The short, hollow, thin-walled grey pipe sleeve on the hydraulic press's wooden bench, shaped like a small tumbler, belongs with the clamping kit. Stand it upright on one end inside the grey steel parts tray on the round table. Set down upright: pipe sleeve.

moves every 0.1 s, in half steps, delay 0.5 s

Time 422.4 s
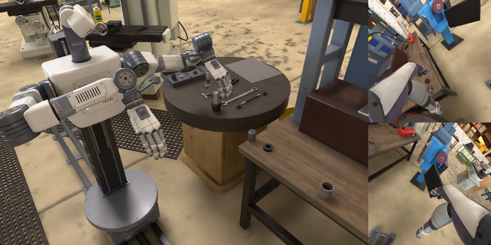C536 R467646422500600500559500419096t515488623i521606624m504606625r487607622l472604602e378608404 L526657520500600500441500581096t515512623i521394624m504394625r487393622l472396602e494658603

hold
B504500500
B514500500
B528500500
B541500500
B552500500
B561501500
B565501500
B566500500
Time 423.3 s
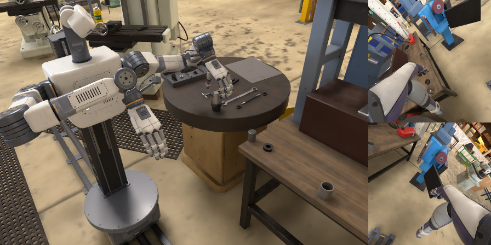C536 R469645420500600500559499419096t515488623i521606624m504606625r487607622l472604602e380608402 L528657518500600500441501581096t515512623i521394624m504394625r487393622l472396602e496658601

B563500500
B558500500
B548500501
B537500501
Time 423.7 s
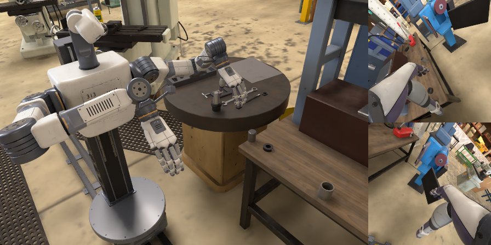C536 R482646402500600500559500419096t515488623i521606624m504606625r487607622l472604602e392608386 L541657500500600500441500581096t515512623i521394624m504394625r487393622l472396602e507658586

B523500500
hold
hold
hold
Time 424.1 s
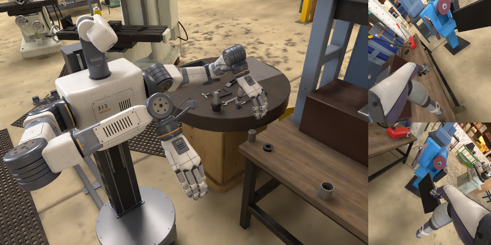C536 R499646379500600500559500420096t515488623i521606624m504606625r487607622l472604602e410608361 L558658477500600500441500581096t515512623i521394624m504394625r487393622l472396602e526658561

hold
hold
hold
hold
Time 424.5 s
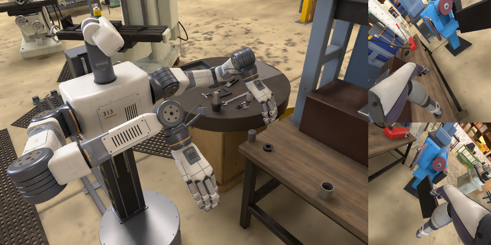C536 R503646374500600500559500420096t515488623i521606624m504606625r487607622l472604602e414608356 L562658472500600500441500581096t515512623i521394624m504394625r487393622l472396602e530658556

hold
hold
Lr500503501
Li501500500m501500500r500525500l501510505
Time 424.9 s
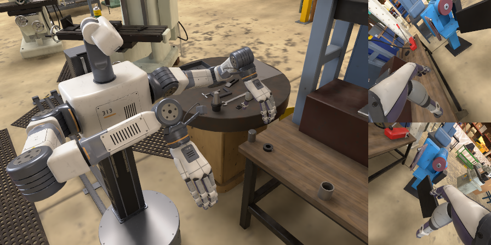C536 R502646375500600500559500420096t515488623i521606624m504606625r487607622l472604602e413608357 L561657473500600500441500581096t515512623i521394624m504394625r487393622l472396602e529658556

Li502500500m502500500r501555484l504540505
Lr502560458l507562484
Li502500500r503540446l506553457
Lr501514460l503527455
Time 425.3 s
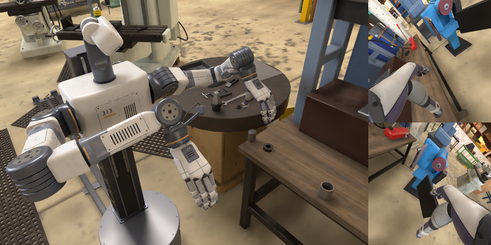C536 R502646375500600500559500420096t515488623i521606624m504606625r487607622l472604602e414608356 L561657473500600500441500581096t515512623i521394624m504394625r487393622l472396602e529658556

Lr501502483l500504471
Lr500500495l500499491
Ll500499497
Ll501500498e504514490
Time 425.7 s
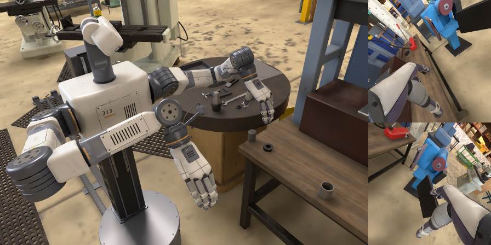C536 R502646375500600500559500420096t515488623i521606624m504606625r487607622l472604602e414608356 L561657473500600500441500580096t515512623i523395624m506394625r489458584l478457589e529658556

Le506528482
Le510536472
Le510534470
Le510536466
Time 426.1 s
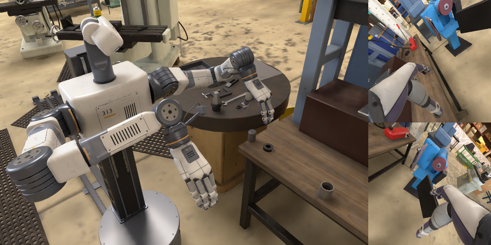C536 R502646375500600500559500420096t515488623i521606624m504606625r487607622l472604602e414608356 L561657473500600500441500581096t515512623i524395624m506394625r490460566l478461561e529658556

Le510536464
Lt500499500i500501500m500501500e510536462
L508506494500498500500t500488501i500515501m500512500
L522514486500496500500
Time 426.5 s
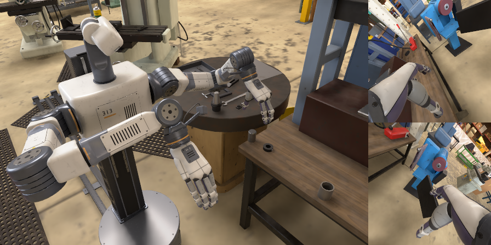C536 R502646375500600500559500420096t515488623i521606624m504606625r487607622l472604602e414608356 L561657473500600500441500580096t515512623i524395624m506394625r490460566l479461559e530662553

L544526473500490500500t500486501i500512500m500512500
L564536459500486500500t500495500m500505500
L577546449500482500500t500496500m500505500
L587552443500480500500t500495500i500502500m500503500
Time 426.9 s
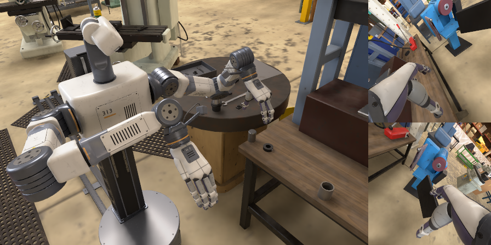C536 R502646375500600500559500420096t515488623i521606624m504606625r487607622l472604602e414608356 L561657473500600500441500580096t515512623i524396625m506394625r490460566l479461559e532669546

L591556439500480498500t500498500i500500501
L591554439498480498500e536452480
L591554439498480498500i500499500e538456470
L591554441498478498500e537480450
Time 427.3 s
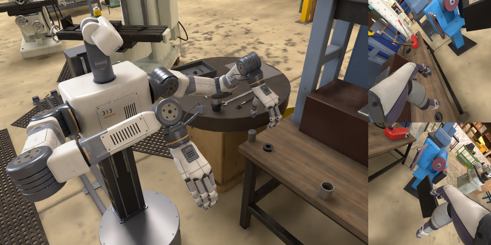C536 R502646375500600500559500420096t515488623i521606624m504606625r487607622l472604602e414608356 L572664466500600500434500576073t515497624i524411625m506408625r490460566l479461559e535666545

L593556441498478498500e533514428
L591556439498478498500
L591556437498480498500
L591554437500480498500
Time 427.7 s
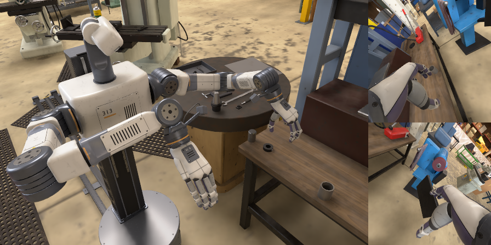C536 R502646375500600500559500419096t515488623i521606624m504606625r487607622l472604602e414608356 L587673456499600501426499568069t515495624i524411626m506410625r490460566l479461559e540659543

L589558439500480498500
L587562439500480498500
L577570447500482498500
L567576453500484498500
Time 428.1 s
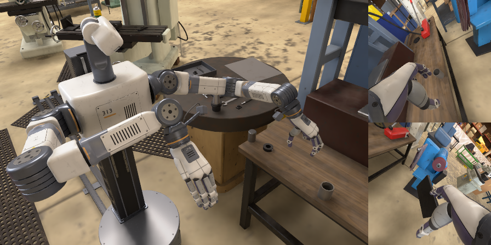C536 R502646375500600500559500420096t515488623i521606624m504606625r487607622l472604602e414608356 L604683445499600500418499557070t515495624i524410625m506410625r490460566l479461559e546659531

L548574467500488498500
L526560480
L510540492
hold
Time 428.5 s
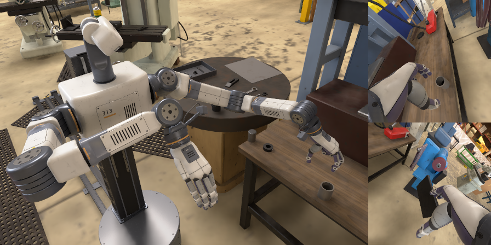C536 R502646375500600500559500419096t515488623i521606624m504606625r487607622l472604602e414608356 L622696433499600500411499545070t515495624i524410625m506410625r490460566l479461559e549667506

hold
L500500500
hold
L500504502t500499500
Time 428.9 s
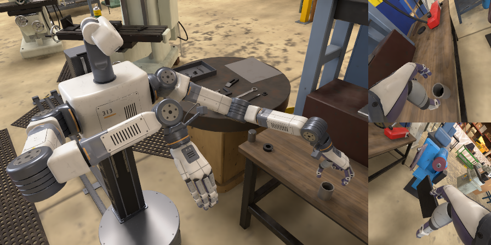C536 R502646375500600500559500420096t515488623i521606624m504606625r487607622l472604602e414608356 L628706429499600501408499540070t515495624i524410625m506410625r490460566l479461559e549669497

L498516504t500495500i500503500m500502500
L498530508498500498500t500496500i500504500m500504500
L498546508t500496500i500503500m500503500
L498552504t500495500i500505500m500505500
L498552502i500505500m500505500
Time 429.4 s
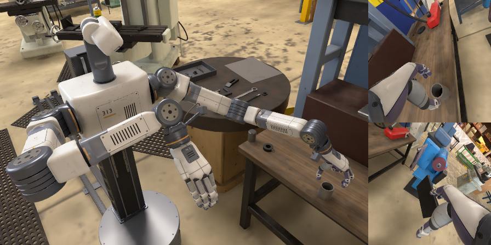C536 R502646375500600500559500420096t515488623i521606624m504606625r487607622l472604602e414608356 L629708429500600500408500540070t515495624i524410625m506410625r490460566l479461559e548670497

L500540500t500496500i500505500m501505500
L500524500t500496500i500505500m501505500
Lt500496500i500505500m500505500
Lt500496500i500505500m500505500
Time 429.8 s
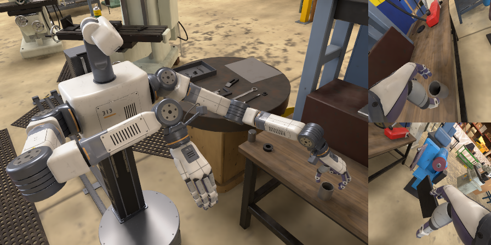C536 R502646375500600500559500420096t515488623i521606624m504606625r487607622l472604602e414608356 L628714430501600500408501540062t515491624i524414625m506413625r490460566l479461559e547672498

Lt500496500i500505500m500505500
Lt500501500i500505500m500505500
Lt500499500i500501500m500501500
Lt500494499i500502499m500502499r500500499l500499499
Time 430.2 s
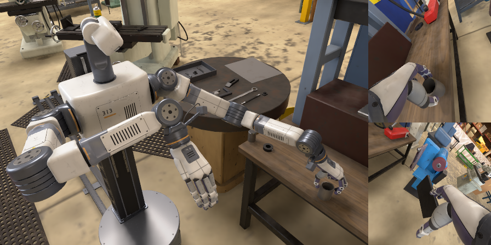C536 R502646375500600500559500420096t515488623i521606624m504606625r487607622l472604602e414608356 L628721430501600499408501540051t515486624i524420625m507420625r490460566l479461559e546674498

Lt501488498i499503499m500503498r500500497l501500497
Lt501488498
Lt500488499i499505500m500505499r500500497l501500497
Lt500490499m500506499r500500497l501500497
hold
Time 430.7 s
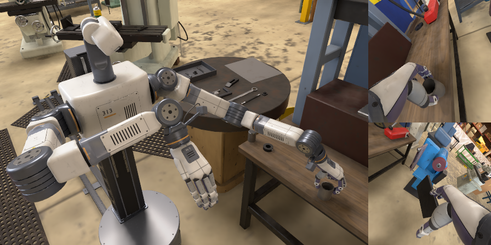C536 R502646375500600500559500420096t515488623i521606624m504606625r487607622l472604602e414608356 L628721430501600499408501540045t515485624i524425625m506424626r490460566l479461559e546674498

Li500506499r500500497l500500498
L500492500
L500482500r500499497l500499498
L502462504
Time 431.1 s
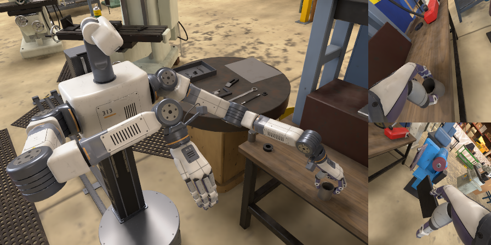C536 R502646375500600500559500420096t515488623i521606624m504606625r487607622l472604602e414608356 L628721430501600499408501540043t515483624i524424625m506424625r490460562l479461556e546674498

L502444510
L502422520t500489498r500499498l500499499
L502406528
L500394540
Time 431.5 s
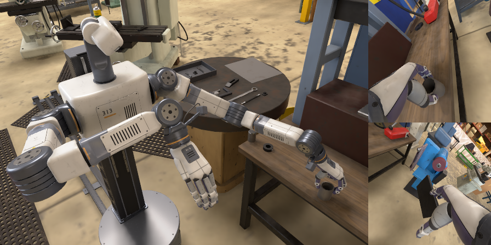C536 R502646375500600500559500420096t515488623i521606624m504606625r487607622l472604602e414608356 L628720430500600500408501540043t515483624i524425625m506424625r490460559l479461554e546674498

L493394554r499498499l500499499
L485400570e511460570
L479410584502500502500e505458584
L475422592
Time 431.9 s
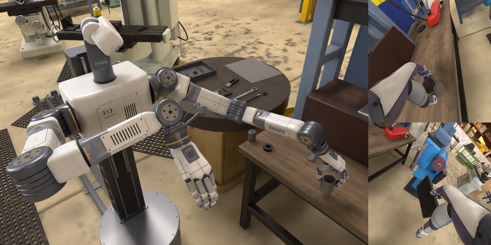C536 R502646375500600500559500420096t515488623i521606624m504606625r487607622l472604602e414608356 L629710432501600499408501540043t515483624i524425625m506424625r490459557l479460552e547672500

L471430596
L471438590
L473446582
L479458564
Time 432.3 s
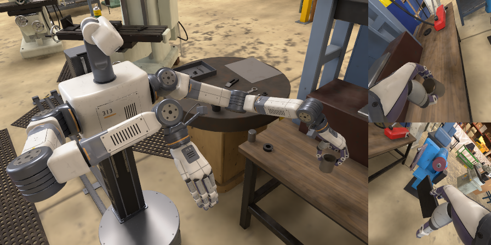C536 R502646375500600500559500420096t515488623i521606624m504606625r487607622l472604602e414608356 L627691443501600499408501540043t515483624i524425625m506424625r490457556l478458551e549666509

L485470546
L492480526
Lt502489499i499505499
hold
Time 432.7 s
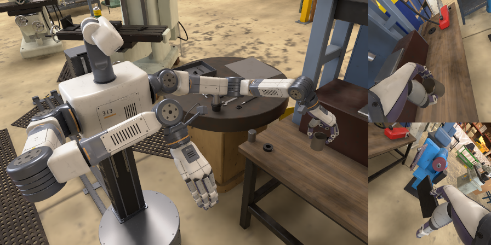C536 R502646375500600500559500420096t515488623i521606624m504606625r487607622l472604602e414608356 L622678460501600500408501540043t515483624i524425625m506424625r490457556l478458551e548657527

hold
hold
hold
L498498502
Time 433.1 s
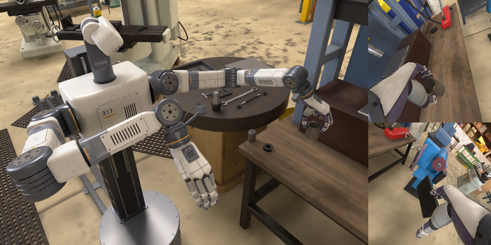C536 R502646375500600500559500420096t515488623i521606624m504606625r487607622l472604602e414608356 L619673468500600500408500540043t515483624i524425625m506424625r490457556l478458551e546651537

hold
L498498502
hold
hold
Lt499489498
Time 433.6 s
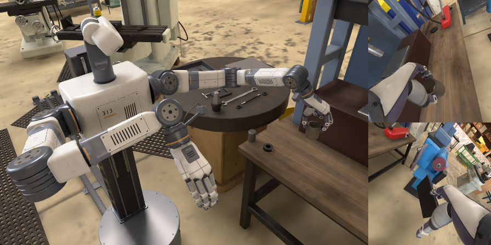C536 R502646375500600500559500420096t515488623i521606624m504606625r487607622l472604602e414608356 L620673468500600500408500540043t516483625i524425625m506424625r490457556l478458551e546650538

B497500502
B491500508
B483500517
B474500527
B465501535
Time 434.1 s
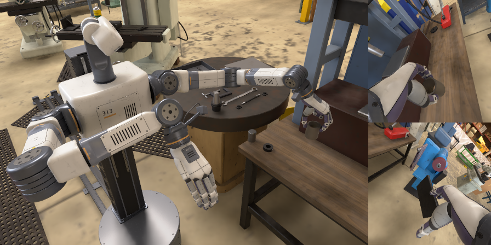C536 R502646375500600500559500420096t515488623i521606624m504606625r487607622l472604602e414608356 L619673468500600500408500540043t516483625i524425625m506424625r490457556l478458551e546650538

B456502542
B449503549
B442506556
B438509560
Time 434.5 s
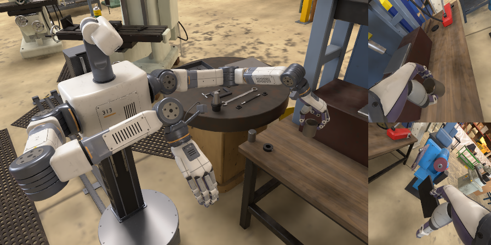C536 R503646379500600500561500421096t515488623i521606624m504606625r487607622l472604602e414608359 L618673475500600501408500538043t515483624i524425625m506424625r490457556l478458551e542650543

B433512564
B431515567
B429519569
B430523569
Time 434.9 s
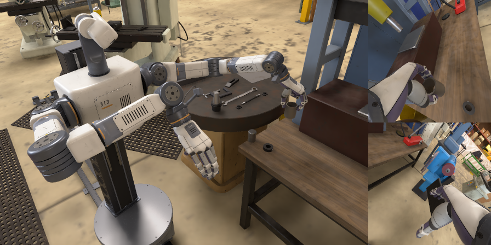C536 R504646408500600500571500430096t515488623i521606624m504606625r487607622l472604602e420608379 L605673518500600500403500525043t515483624i524425625m506424625r490457556l478458551e518650581

B433526568
B436528566
B441529563
Lt502489498 B446530559
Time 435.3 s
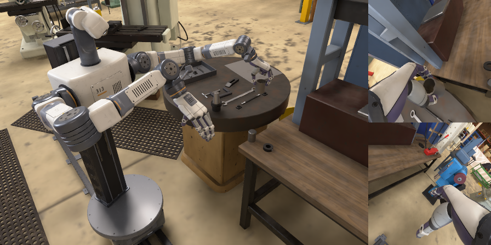C536 R503646445500600500582500442096t515488623i521606624m504606625r487607622l472604602e424608400 L585673570500600500400500509043t515483624i524425625m506424625r490457556l478458551e492650614

B454529553
B460528548
B467524540
B474520532
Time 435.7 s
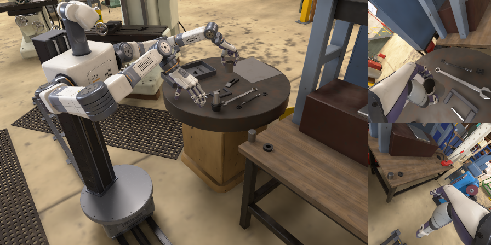C536 R497646493500600500591500459096t515488623i521606624m504606625r487607622l472604602e428608433 L552673632500600500401500490043t515483624i524425625m506424625r490457556l478458551e454650656

B481516524
B489510516
B495504507
hold
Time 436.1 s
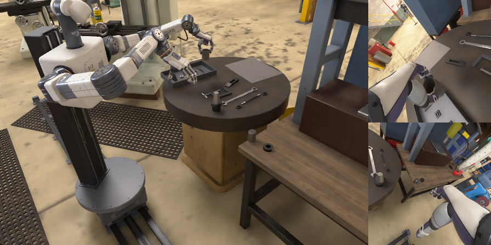C536 R489646533500600500597500474096t515488623i521606624m504606625r487607622l472604602e431608462 L522673679500600500403500474043t516483624i524425625m506424625r490457556l478458551e421650687

hold
Lt499489499m500505499
hold
hold
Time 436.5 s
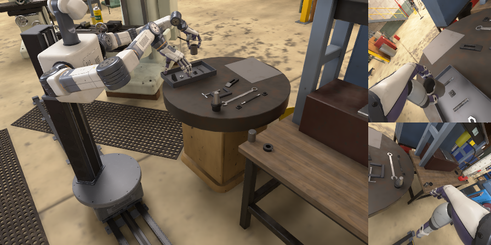C536 R484646551500600500598500481096t515488623i521606624m504606625r487607622l472604602e431608477 L506673699500600500406500467043t516483624i524425625m506424625r490457556l478458551e404650700

hold
hold
L494514508
L488534520
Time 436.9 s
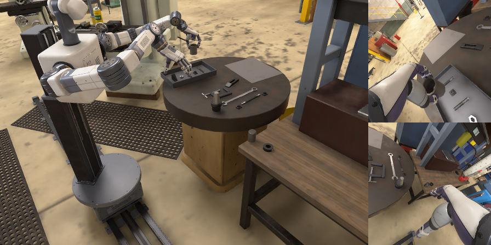C536 R484646551500600500598500482096t515488623i521606624m504606625r487607622l472604602e431608477 L506673699500600500406500467043t516483624i524425625m506424625r490457556l478458551e404650700

L480562536
L477580544
L476596542
L480598534
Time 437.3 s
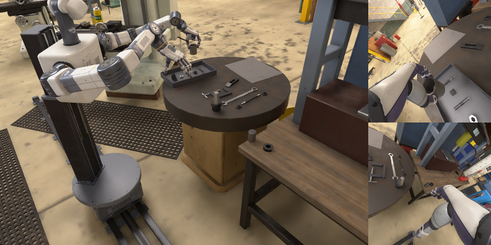C536 R484646551500600500598500482096t515488623i521606624m504606625r487607622l472604602e431608477 L506673699500600500406500467043t515483624i524425625m506424625r490457556l478458551e404650700

L488594520
L494588510t502489498
L498570500
L500552500
